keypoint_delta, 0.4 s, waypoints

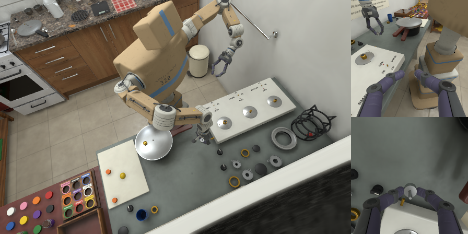R 79 1065 391, 1 100 0, -65 1 76, 20, tips 0 -17 146, 0 19 146. L 190 965 827, -59 53 -62, -72 0 69, 18, tips 0 18 146, 0 -17 147. Base. Camera 1970, -7 88 46, 100 8 0

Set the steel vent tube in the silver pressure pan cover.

R445464469496501530500501475t500512495i500483493 L500500499502500498496500504t500500500i500500500 B500500500
